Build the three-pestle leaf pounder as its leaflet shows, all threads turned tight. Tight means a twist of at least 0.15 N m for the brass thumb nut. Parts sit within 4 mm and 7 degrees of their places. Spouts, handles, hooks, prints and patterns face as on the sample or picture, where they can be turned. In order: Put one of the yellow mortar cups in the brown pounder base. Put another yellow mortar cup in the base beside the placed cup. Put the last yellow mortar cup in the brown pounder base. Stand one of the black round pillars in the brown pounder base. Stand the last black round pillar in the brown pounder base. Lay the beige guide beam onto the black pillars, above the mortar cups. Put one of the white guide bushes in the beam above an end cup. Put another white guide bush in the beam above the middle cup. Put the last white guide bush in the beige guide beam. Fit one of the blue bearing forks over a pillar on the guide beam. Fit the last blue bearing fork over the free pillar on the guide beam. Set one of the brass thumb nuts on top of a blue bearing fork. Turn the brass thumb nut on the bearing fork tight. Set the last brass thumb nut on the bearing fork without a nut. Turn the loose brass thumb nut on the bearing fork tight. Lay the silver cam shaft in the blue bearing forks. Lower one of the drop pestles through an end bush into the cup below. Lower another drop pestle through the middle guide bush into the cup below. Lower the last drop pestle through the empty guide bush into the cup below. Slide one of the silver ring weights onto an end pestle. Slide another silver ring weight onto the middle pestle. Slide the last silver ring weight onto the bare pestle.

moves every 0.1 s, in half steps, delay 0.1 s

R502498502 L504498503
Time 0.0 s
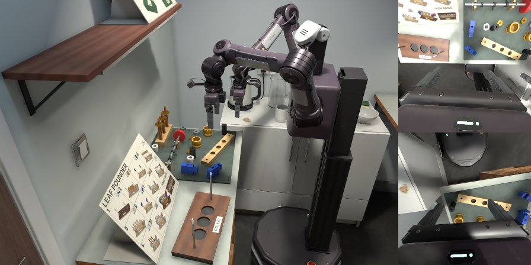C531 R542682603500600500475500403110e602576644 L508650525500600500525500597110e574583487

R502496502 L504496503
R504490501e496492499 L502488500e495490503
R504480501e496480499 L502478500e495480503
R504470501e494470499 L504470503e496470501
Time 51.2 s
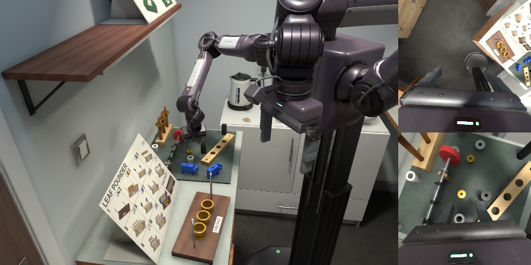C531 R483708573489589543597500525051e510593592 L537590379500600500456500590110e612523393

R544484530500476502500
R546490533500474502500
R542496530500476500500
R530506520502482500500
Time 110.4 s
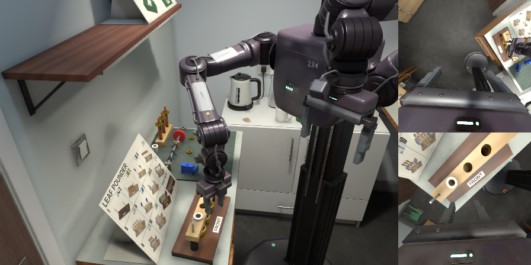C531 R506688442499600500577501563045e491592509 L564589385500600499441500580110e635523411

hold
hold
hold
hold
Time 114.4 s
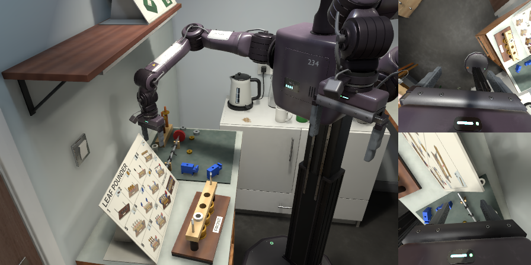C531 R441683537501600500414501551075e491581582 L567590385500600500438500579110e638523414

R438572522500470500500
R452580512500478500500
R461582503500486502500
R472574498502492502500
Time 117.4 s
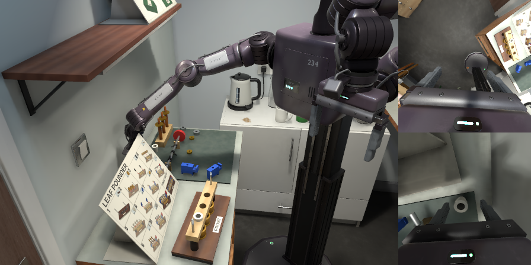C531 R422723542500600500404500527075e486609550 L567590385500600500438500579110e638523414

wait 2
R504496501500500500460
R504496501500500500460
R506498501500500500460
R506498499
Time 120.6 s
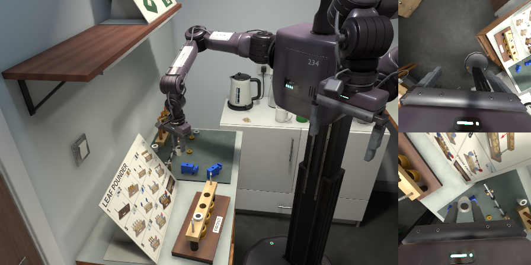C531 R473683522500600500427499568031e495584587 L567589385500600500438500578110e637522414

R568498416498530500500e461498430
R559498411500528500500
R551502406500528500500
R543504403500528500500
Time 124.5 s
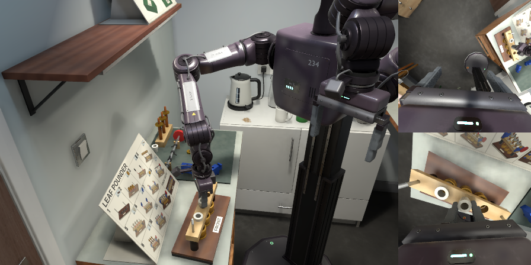C531 R494699461500600500475500597031e484596526 L567590385500600500438500579110e638523414

hold
hold
R501510504
R501516504
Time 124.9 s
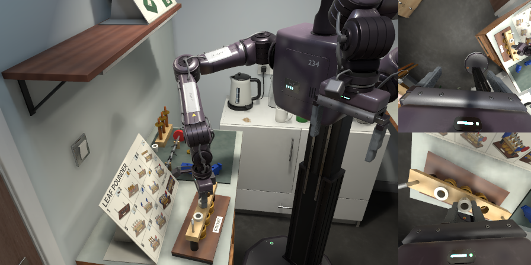C531 R494700461500600500475500597031e484596525 L567590385500600500438500579110e638523414

R502520502
R502522502
R502522502
R501522504
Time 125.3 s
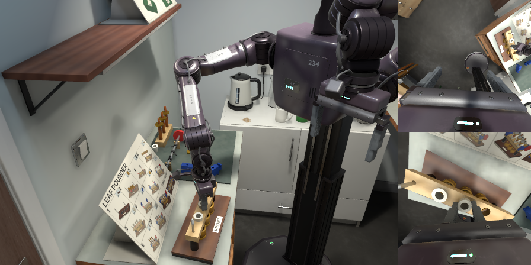C531 R494703461500600500475500597032e485598525 L567590385500600500438500579110e638523414

R501526504
R501530504
hold
hold
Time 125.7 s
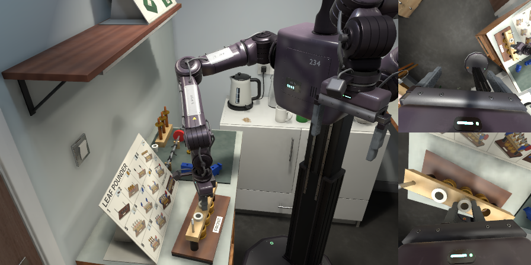C531 R494703461499600500475500597031e485598524 L568589386500600500438500579110e637523414

R501520504
R501512504
R501506504
R501502504e501494494
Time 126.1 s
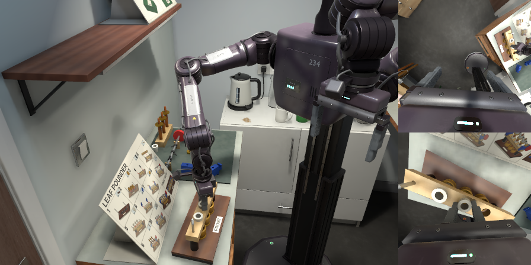C531 R494703461499600500475500597031e485598525 L567590385500600500438500579110e637523414

hold
hold
hold
hold
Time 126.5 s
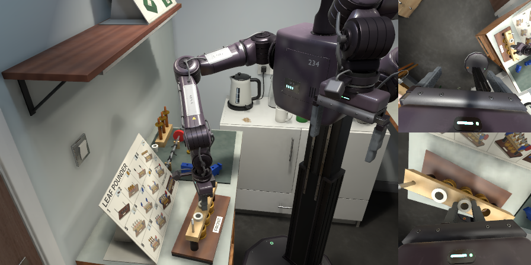C531 R494703461500600500475500597031e485597525 L567590385500600500438500578110e638523414

R502502502500500498514
hold
hold
hold
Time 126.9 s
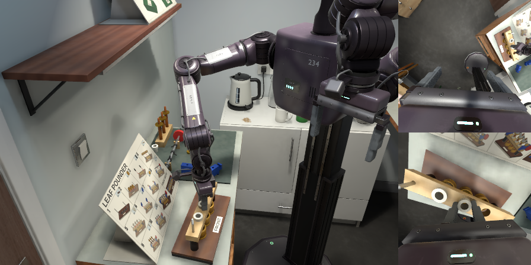C531 R494703461500600500475500597031e485597525 L567590385500600500438500579110e638522414

hold
hold
hold
hold
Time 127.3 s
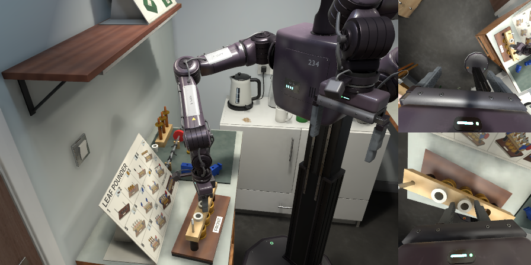C531 R494703461500600500475500597045e485597524 L567590385500600500438500579110e638522414

R501488504500500500497
R501474506
R497462520500502500500
R493456539500506500500
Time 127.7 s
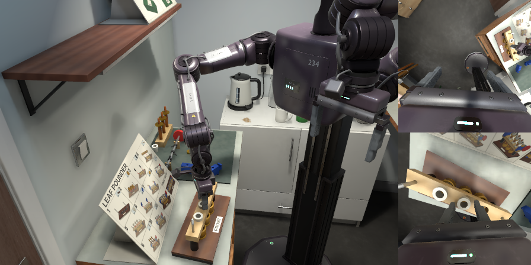C531 R494700462500600500475500597045e484596525 L567590385500600500438500579110e638522414

R483468568500518500500
R475486594500528500500
R469498607500532500500
R469504607500536500500
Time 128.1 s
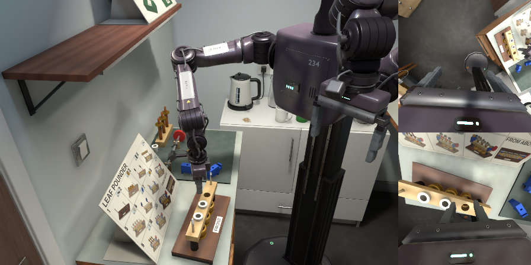C531 R490694477500600500491500600042e482592540 L567590385500600500438500579110e638523414

R468508605500536500500
R466508600500536500500e516492591
R466508600500536500500e521488584
R464508598500536500500
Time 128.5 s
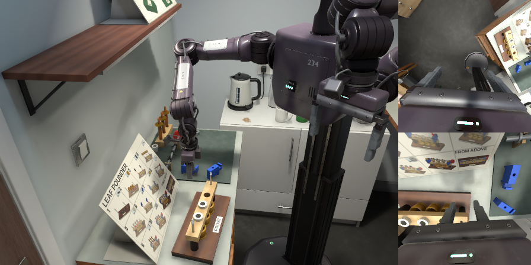C531 R482696500500600500519500598042e484591563 L567590385500600500438500579110e638523414

R462510598502536500500
R460512600502536500500
R458512599500536500500
R457514597500536500500
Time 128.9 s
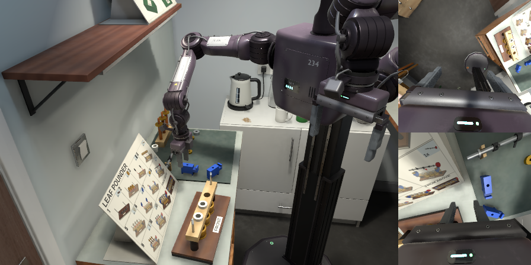C531 R473699522500600500545500589042e491590580 L567590385500600500438500579110e638523414

R455514593500536502500
R453514593500536502500
R451514592500536500500
R451516592502536500500
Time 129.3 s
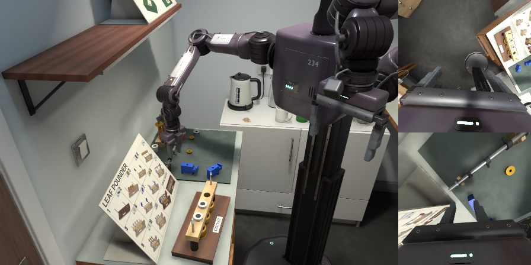C531 R462702543500600500568500573042e498589591 L567589385500600500438500579110e637523414

R449516590502536500500
R447516590500536502500
R446518587500536502500
R446518585500536500500
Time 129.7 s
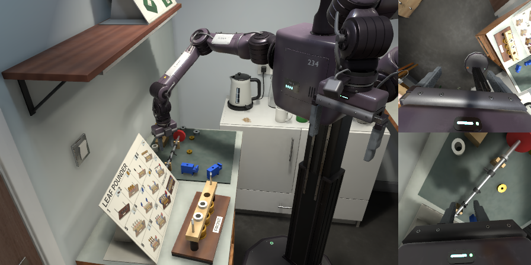C531 R450706563500600500586500552042e500590594 L567590385500600500438500579110e637523414

R447518580500534500500e476510470
R450516574502530502500
R455512561502522502500
R469514550502514500500
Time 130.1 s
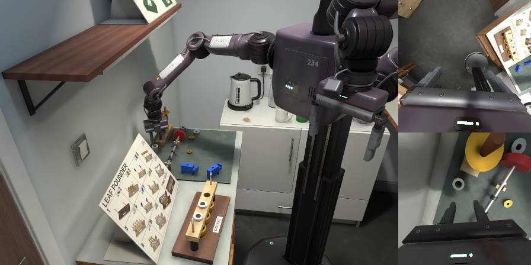C531 R438711581500600500596500529042e497592589 L567589385500600500438500579110e637523414

R479514534
R489514519500502502500
R495512509500502502500
R499510506
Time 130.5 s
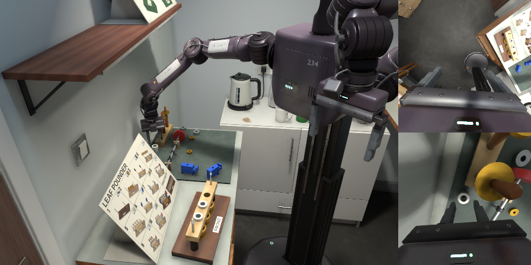C531 R433714587500600500597500525042e494596584 L567590385500600500438500579110e638523414

hold
hold
hold
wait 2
R505496497
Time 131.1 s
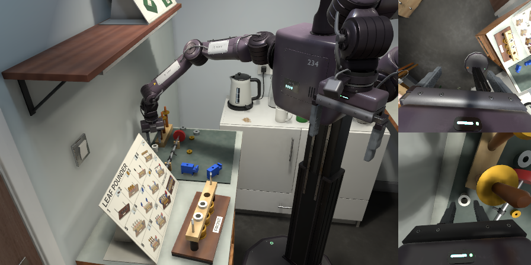C531 R433715588500600500597500525042e493598583 L567590385500600500438500579110e638523414

hold
hold
hold
R504508501
R504518501
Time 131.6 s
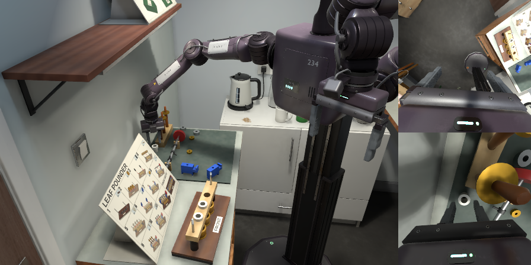C531 R433715587500600500597500525042e493598583 L567590385500600500438500579110e638523414

R502524498
R500524498
R502520498
R504512501
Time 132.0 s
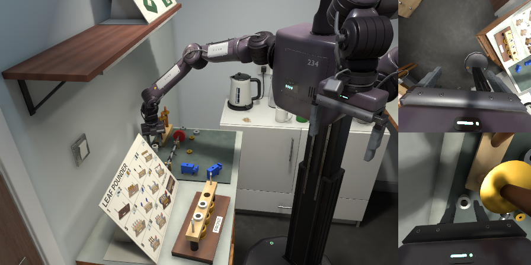C531 R433721587500600500597500525042e492602579 L567590385500600500438500579110e638523414

R504504501
hold
hold
hold
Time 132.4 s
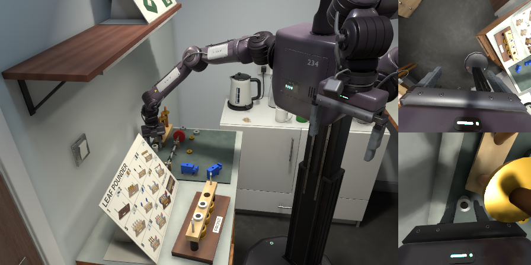C531 R433723587500600500597500525042e492603578 L567589385500600500438500579110e638523414

R502496500500500500476
hold
hold
hold
hold
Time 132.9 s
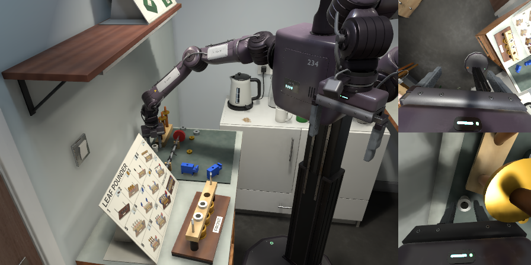C531 R433723587500600500597500525041e492603578 L567590385500600500438500579110e638523414

hold
hold
hold
R504486499
R504472499
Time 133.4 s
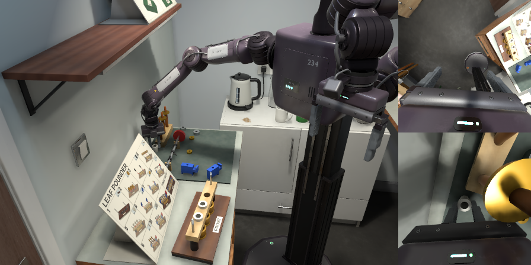C531 R433722587500600500597500525031e492603578 L567590385500600500438500579110e638523414

R507450493
R515434482
R533436454498496500500
R548450426498492498500
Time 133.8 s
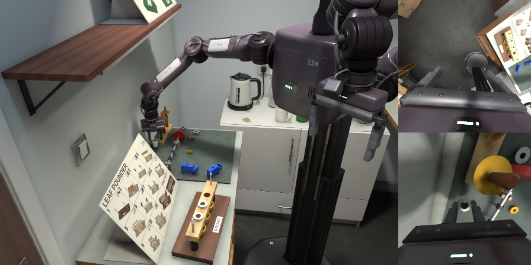C531 R435711584500600500597500525031e494596585 L567590385500600500438500579110e638523414

R555458411500490498500
R555460407500488500500
R555462409500486500500
R555466411500486500500
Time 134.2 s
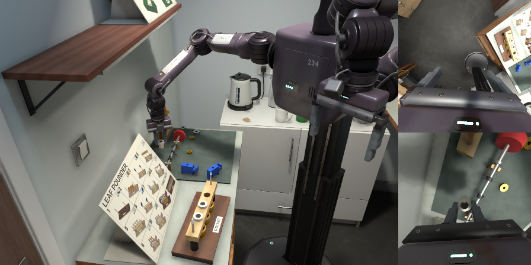C531 R446702565500600500594500533031e500589593 L567590385500600500438500579110e637523414

R557470409500488500500
R557472407498488498500
R557472407498486498500e479494479
R557474407500486500500
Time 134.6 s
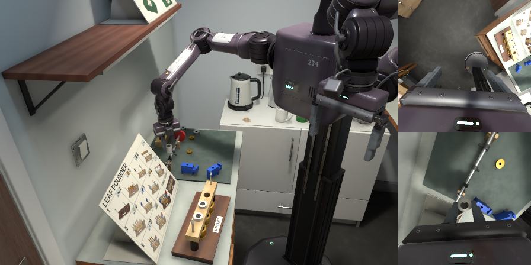C531 R458696545500600500591500542031e500588594 L567589385500600500438500579110e637523414

R557474407500486500500
R559478407500486500500
R557478407500488500500
R557478407500488498500
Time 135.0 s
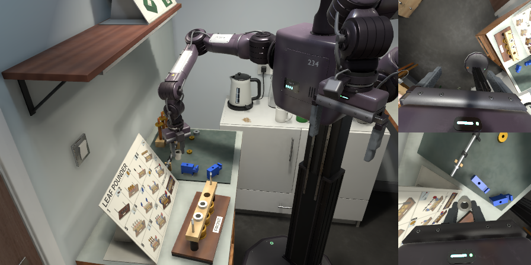C531 R470691524500600500586500552031e495588587 L567590385500600500438500579110e637523414

R557480407498486500500
R559482407500486500500e464502426
R559480407500486500500e464496410
R555482405500486500500
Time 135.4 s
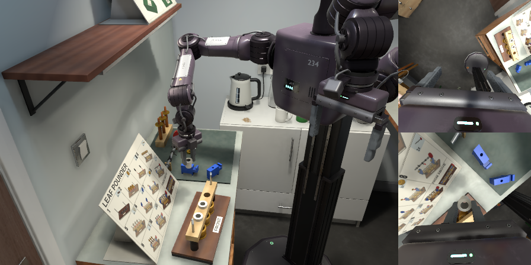C531 R483686503500600500580500560031e487589574 L567590385500600500438500579110e638523414

R555486411498488498500
R552492416498488498500
R544502429500490500500
R536512444500494502500
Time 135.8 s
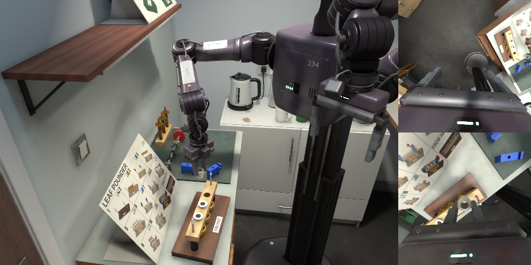C531 R494684484501600500574500568031e482589554 L567590385500600500438500579110e637523415

R526514459
R518514474498498500500
R512512487
R507510495
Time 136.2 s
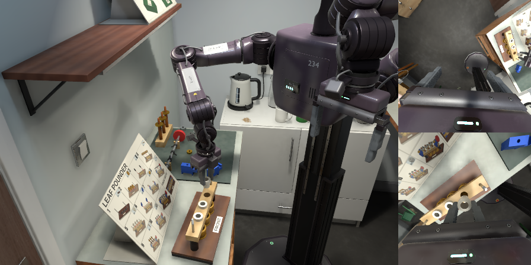C531 R499688475500600500572500569031e482592543 L567590385500600500438500579110e638523415

hold
hold
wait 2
R500500502
R499500504
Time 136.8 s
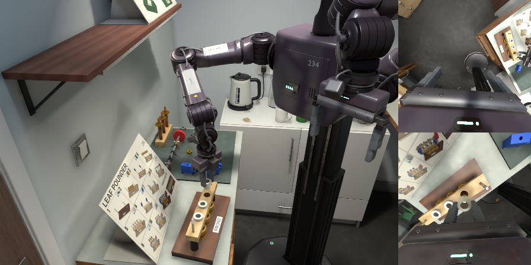C531 R499689475500600499572500569031e482593542 L567590385500600500438500579110e638523415

R499500504
hold
hold
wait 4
R502508502
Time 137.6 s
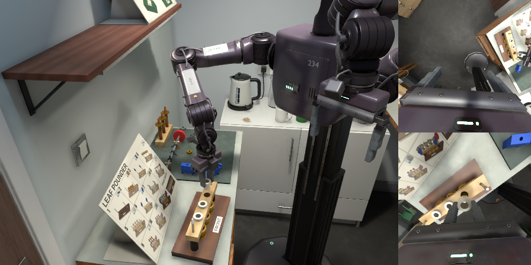C531 R499689475500600499572500569031e482593542 L567590385500600500438500579110e638523415

R502518502502500500500
R500528502
R500532502502500502500
R502526502
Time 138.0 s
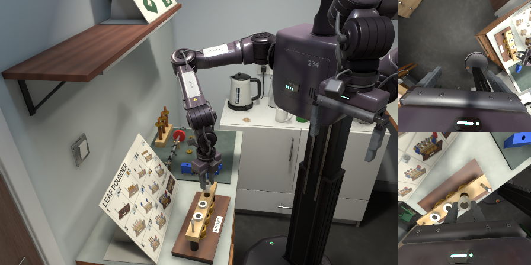C531 R499693475500600500572500569031e482595540 L567590385500600500438500579110e638523415

R502518502
R502514502
R502512502e501500492
R502510502
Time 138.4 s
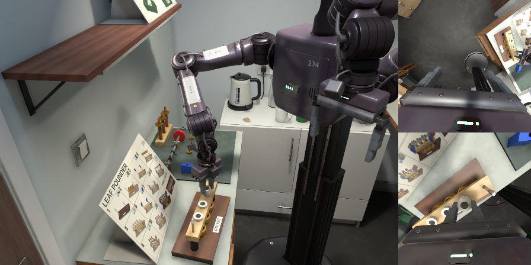C531 R499698475499600501572500569031e482597539 L567590385500600500438500579110e638523415

R502510502
R502508502
hold
hold
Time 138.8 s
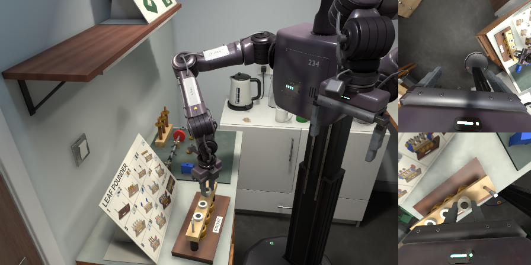C531 R499699475499600501572500569031e483597538 L567590385500600500438500578110e638523414

R502508502
R502514502
R502520502
R502522502
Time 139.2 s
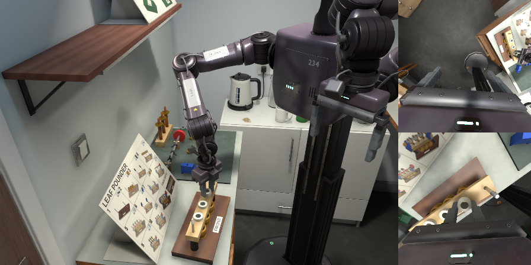C531 R499701475499600501572500569031e483598538 L567590385500600500438500579110e638523414

R502522502
R502520502
R502524502
R502528502
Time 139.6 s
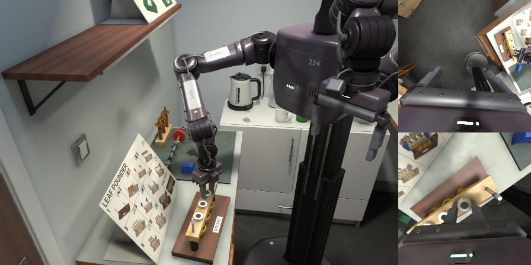C531 R499703475499600501572500569031e483599537 L568589386500600500438500579110e638522414

hold
hold
R502518502
R502508502
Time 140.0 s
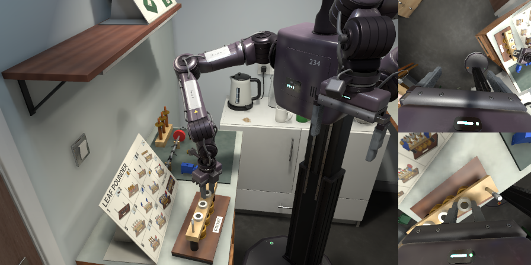C531 R499703475499600501572500569031e483599537 L567590385500600500438500579110e637523414

R502504502
R502500502
R502498502
hold
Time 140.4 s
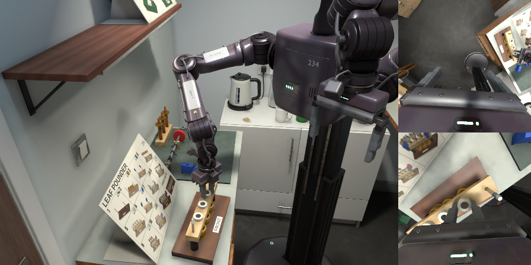C531 R499703475499600501572500569031e483599538 L567590385500600500438500579110e637523414

hold
hold
R502498502500500500514
hold
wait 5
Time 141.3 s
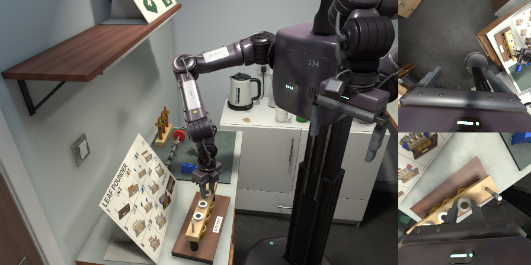C531 R499703475499600501572500569031e483599538 L567590385500600500438500579110e638523414

hold
hold
hold
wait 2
R502490502498500500540
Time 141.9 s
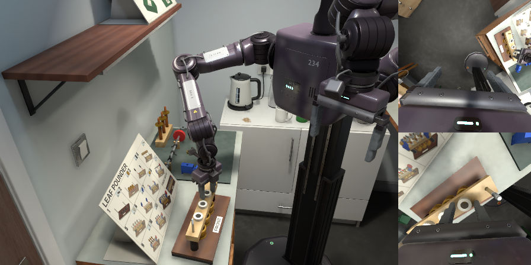C531 R499703475499600501572500569045e483599538 L567590385500600500438500579110e638523414

R502476502498500500540
R501454506500500500540
R503436510500500500540
R505424525500500500540e494462527
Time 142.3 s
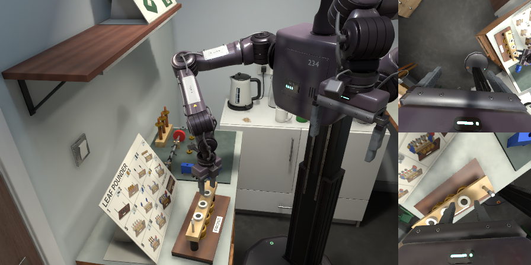C531 R499695475500600500572500569052e482597540 L567590385500600500438500579110e638523414

R508422545500500500540e494444544
R512444572e500450563
R515474595e506472586
R516502603
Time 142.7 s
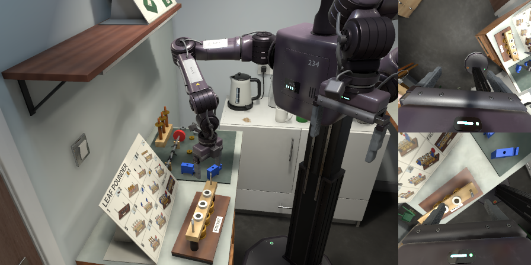C531 R501682487499600500572500569100e482587551 L567590385500600500438500579110e638523414

R517522599
R518540593
R514552587
R515558583
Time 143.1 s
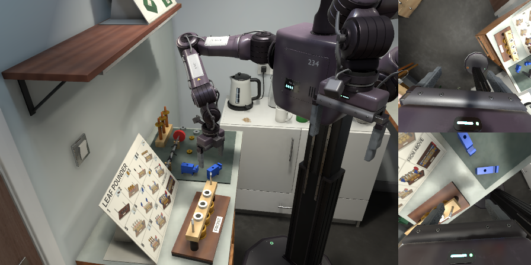C531 R504688509500600500572500569099e486588571 L567589385500600500438500579110e638523414

R515558583500498500500
R514556577
R513552568498500500500
R511546556
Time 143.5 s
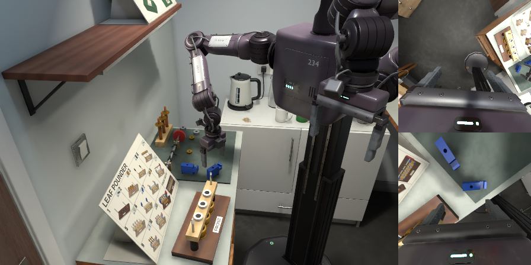C531 R507701526500600500571500570099e495591586 L567590385500600500438500579110e638523414

R506538543
R505530525
R504524515
R503516506
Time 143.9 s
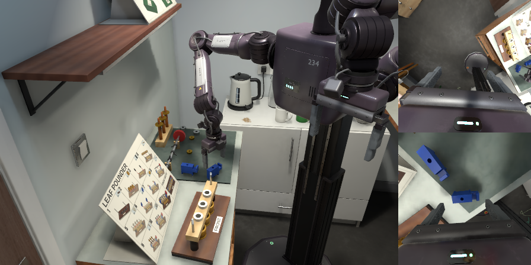C531 R508709534500600499572500570099e499591592 L567589385500600500438500579110e637523414

R504510503
hold
hold
hold
hold
